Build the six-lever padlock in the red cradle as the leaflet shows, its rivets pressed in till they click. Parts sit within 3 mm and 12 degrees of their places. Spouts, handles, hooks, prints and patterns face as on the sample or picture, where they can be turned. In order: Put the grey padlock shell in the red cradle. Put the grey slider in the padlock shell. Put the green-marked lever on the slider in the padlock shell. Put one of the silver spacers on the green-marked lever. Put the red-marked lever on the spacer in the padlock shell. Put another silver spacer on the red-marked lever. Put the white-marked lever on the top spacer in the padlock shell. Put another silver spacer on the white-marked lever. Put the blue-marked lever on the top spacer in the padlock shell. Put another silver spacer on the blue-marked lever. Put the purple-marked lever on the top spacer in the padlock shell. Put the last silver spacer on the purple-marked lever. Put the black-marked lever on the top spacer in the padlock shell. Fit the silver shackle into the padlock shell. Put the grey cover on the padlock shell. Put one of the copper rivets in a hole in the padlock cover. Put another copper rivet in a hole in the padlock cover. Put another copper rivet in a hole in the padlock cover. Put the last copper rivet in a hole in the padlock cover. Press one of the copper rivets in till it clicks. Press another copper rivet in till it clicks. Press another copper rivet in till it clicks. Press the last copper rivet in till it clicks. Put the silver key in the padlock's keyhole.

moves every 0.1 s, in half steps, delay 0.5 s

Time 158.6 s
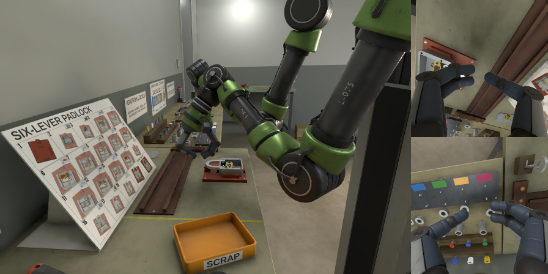C518 R493566520500600502489502401034t500474630i512525631m488525631e555556465 L494571418502600501403502474015t500517629i512485631m488485631e554556363

R382498409501484502500 L477500438
R382498409501484502500 L490498468
R383502411501484502500 L496498488498500501500
R387512413501484502500
R405540425501484502500
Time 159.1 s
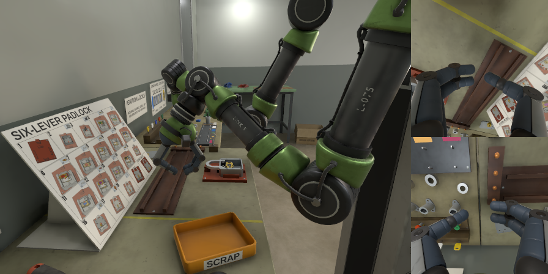C518 R469566503501600502499503400034t500474630i512525631m488525631e543553462 L483571393501600501403501474015t500517629i512485631m488485631e557559351

R426572442501486502500
R456586465501490502500
R480584482
R495558493499496503500
hold
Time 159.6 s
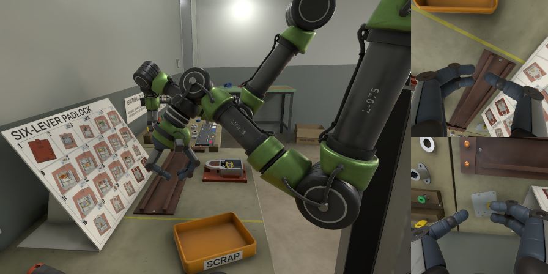C518 R446567486500600504510504401034t500474630i512525631m488525631e528546457 L480571387500600501403501474015t500517629i512485631m488485631e558559349

hold
hold
hold
R502498499
hold
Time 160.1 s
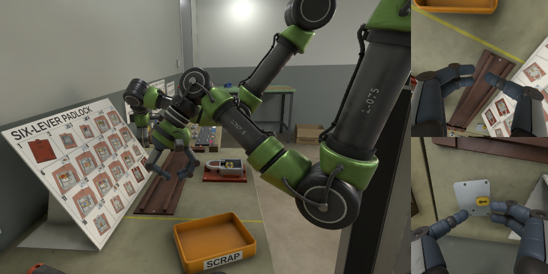C518 R438581480500600504516504401034t500474630i512525631m488525631e526544454 L480571387500600500403500474015t500517629i512485631m488485631e558559349

hold
hold
R501498502
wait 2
R501510497
R503524493
R502532492
R501534494
R501530497
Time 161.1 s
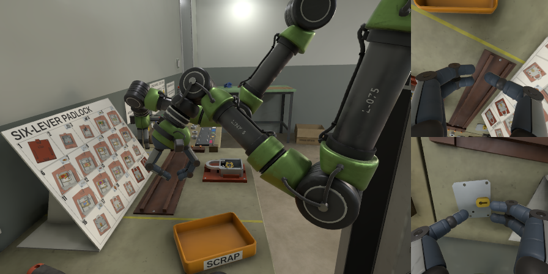C518 R438582480499600504516504401034t500474630i512525631m488525631e526545454 L480571387500600500403500474015t500517629i512485631m488485631e558559349

R502526499
R502520499
R503514501
hold
hold
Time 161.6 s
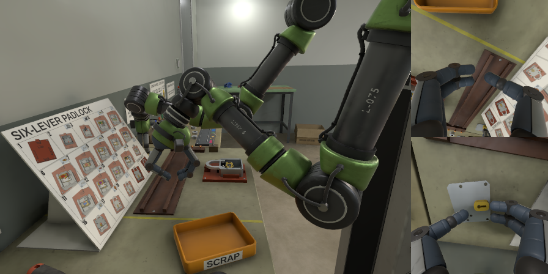C518 R438587479499600504516504401034t500474630i512525631m488525631e527545453 L480571387500600500403500474015t500517629i512485631m488485631e558559349

R502500499
hold
hold
hold
Rt500504500i500496500m500496500
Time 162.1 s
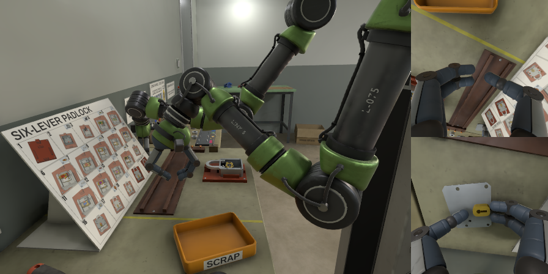C518 R438591479499600504516504401034t500474630i512525631m488525631e527545453 L480571387500600500403500474015t500517629i512485631m488485631e558559349

Rt500505500i500495500m500495500
Rt500505500i500495500m500495500
Rt500505500i500495500m500495500
Rt500505500i500500499m500495500
Rt500505500i500501500m500495500
Rt500501500i500499500m500499500
Rt500503498i500496499m500497498
Rt500506495i500493497m500494496
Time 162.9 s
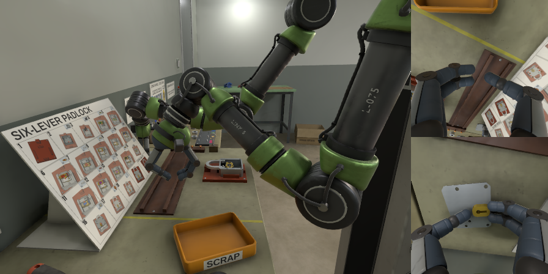C518 R438591479499600504516504401025t500478630i512521631m488520631e527545453 L480571387500600500403500474015t500517629i512485631m488485631e558559349

Rt500507495
R502498499t500505498i500494498m500496498
R502494499
R502488499m500496498
R502478499t500505498
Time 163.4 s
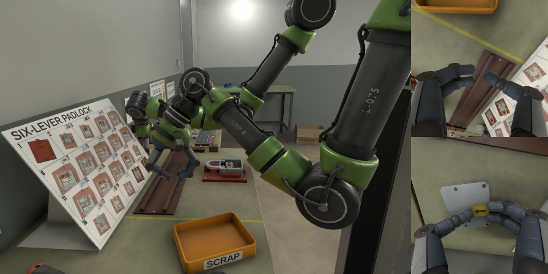C518 R438591479499600504516504401019t500482629i512519631m488518631e527545453 L480571387500600500403500474015t500517629i512485631m488485631e558559349

R502472499
R502474499
hold
Rt500507497i500494498m500496499
Rt500508495i500493497m500495498
Rt500509495
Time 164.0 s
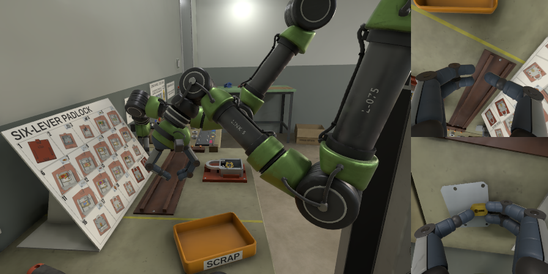C518 R438589479499600504516504401017t500483629i512518631m488516630e527545453 L480571387500600500403500474015t500517629i512485631m488485631e558559349

Ri500492497m500494498
R503496501
R503490501 L503494498
R503482501e497482499 L503484498e500484500
R502468499e497468499 L502470499e500470500
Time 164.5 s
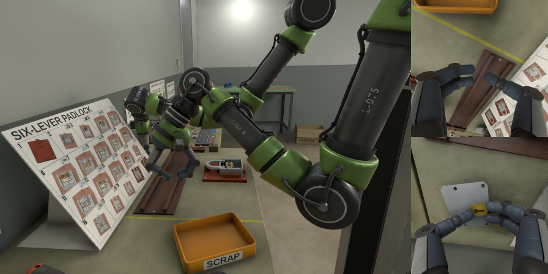C518 R438587479499600504516504401017t500483629i512518631m488516630e527545453 L480571387500600500403500474015t500517629i512485631m488485631e558559349

R502456499e497452499 L502456499e500454500
R503444498e497444499 L502446499e498446501
R503432498e496440501 L503434498e495442503
R503426498e494438499 L502428499e493440505
R502430499e494438499 L502432499e495440503
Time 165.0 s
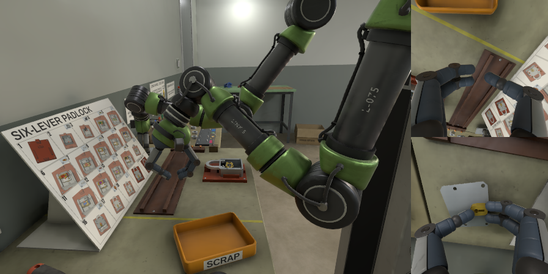C518 R438585479499600504516504401017t500483629i512518631m488516630e527545453 L480569387500600500403501474015t500517629i512485631m488485631e558559349

R502434499e496438501 L502436499e497440502
R502438499e496438501 L502440499e498440501
R502438499e497438499 L502440499e498440501
R502436499e497438499 L503438501e498440501
R502436499e497438499 L503438501e497440502
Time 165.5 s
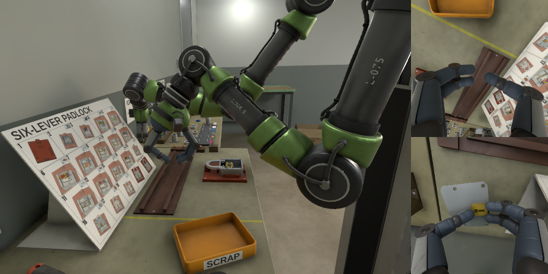C518 R438574479499600504516504401017t500483629i512518631m488516630e527535453 L480558387500600500403500474015t500517629i512485631m488485631e558549349

R502438499e497440499 L503440501e498440501
R502440499e497440499 L502440499e498442501
R502440499e497440499 L502440499e498442501
R503438498e497440499 L503440498e498442501
R503438498e497440499 L503440498e498442501
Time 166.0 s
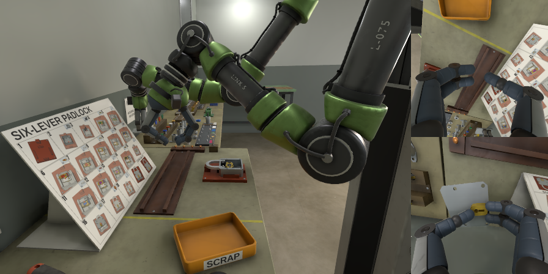C518 R438562479499600504516504401017t500483629i512518631m488516631e527523453 L480546387500600500403500474015t500517629i512485631m488485631e557538349

R504440499e497440499 L503444498e500442500
R503442501e497440499 L502444499e500442500
R503440501e496440501 L502442499e498442501
R502440499e496440501 L502442499e498442501
R502440499e496440501 L502440499e498442501
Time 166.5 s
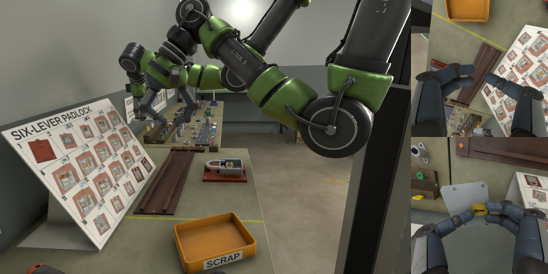C518 R438551479499600504516504401017t500483629i512518631m488516631e527512453 L480535387500600500403500474015t500517629i512485631m488485631e557526350

R502444499e497440499 L502446499e500442500
R503454498t500510494i500492496m500495498e497442499 L502454499e505444497
R503466498e499456498 L503468498e505458497
hold
hold
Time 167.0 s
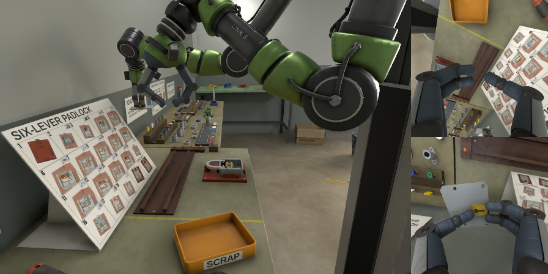C518 R438540479499600504516504401017t500483629i512518631m488516631e527501453 L480524387500600500403500474015t500517629i512485631m488485631e557515349

hold
hold
R520502491500492500500
R544510479501484502500
R577522464501472502500
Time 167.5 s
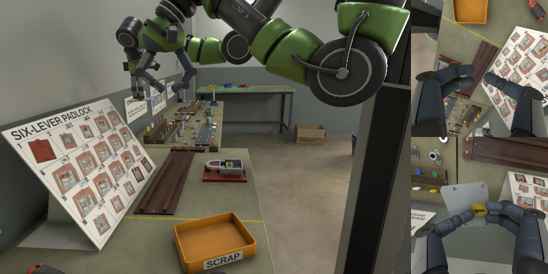C518 R438533479499600504516504401017t500483629i512518631m488516631e527491453 L480517387500600500403500474015t500517629i512485631m488485631e558505349

R602530451503462501500
R618536443503454501500
R627540437500450500500
R628540439500450500500
R628540439500450500500
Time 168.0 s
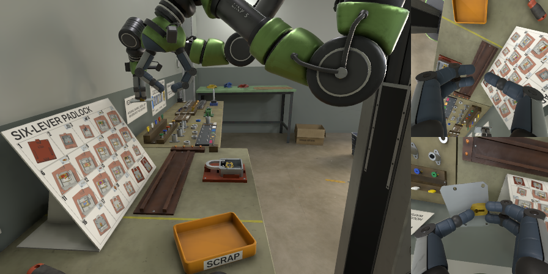C518 R441534478499600504521504402017t500483629i512518631m488516631e530492453 L480517387500600500403501474015t500517629i512485631m488485631e558505349

R628540439500450500500
R628542439500450500500
R628542439500450500500
R628542439498450501500
R628542439499450503500
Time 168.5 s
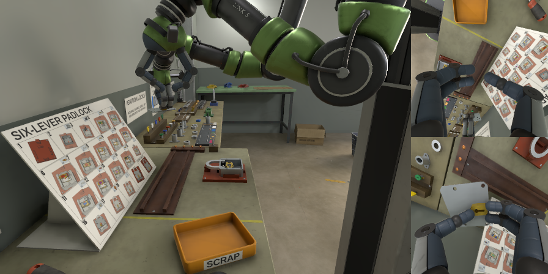C518 R464541467497600504549505413017t500483629i512518631m488516631e556504450 L481516387500600500403500474015t500517629i512485631m488485631e558505349

R628542439498452501500
R628542439498452501500
R628542439500450500500
R627544442498450501500
R623552442498450501500
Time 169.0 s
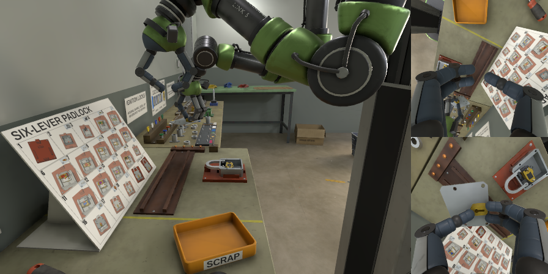C518 R488550455496600503576505435017t500483629i512518631m488516631e586506451 L480516387500600500403501474015t500517629i512485631m488485631e558505349

R605572452498450501500
R582592463498452501500
R550598478498464501500
R525586487497478499500
R510558493
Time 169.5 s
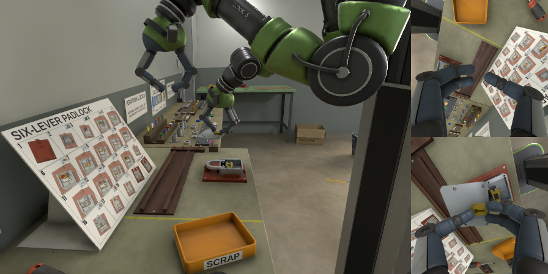C518 R513559443494600502593506463017t500483629i512518631m488516631e613500459 L480516387500600500403501474015t500517629i512485631m488485631e558505349

R503530498500496500500
hold
R502500499
hold
hold
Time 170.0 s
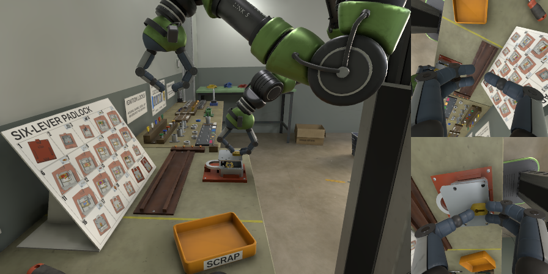C518 R525575437493600499599506488017t500483629i512518631m488516631e621494469 L480516387500600500403500474015t500517629i512485631m488485631e558505349

R502502499
R503508498497500499500
R503512498
R503510498
R502508499
R502506499
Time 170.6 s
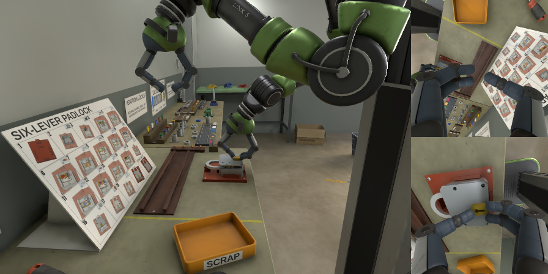C518 R525578437493600499599506489017t500483629i512518631m488516631e621495469 L480516387500600500403500474015t500517629i512485631m488485631e558505349

hold
hold
hold
hold
hold
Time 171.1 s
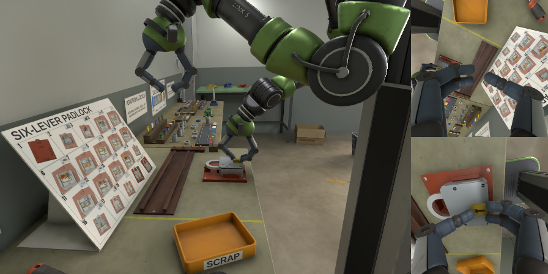C518 R526580437494600498599506489017t500483629i512518631m488516631e621495468 L480516387500600500403500474015t500517629i512485631m488485631e558505349

R502500499t500508495i500494497m500496498
Rt500503498i500498499m500499499
Rt500499500i500501500m500501500
R502498499t500497500i500502500m500502500
Rt500496500i500504500m500504500
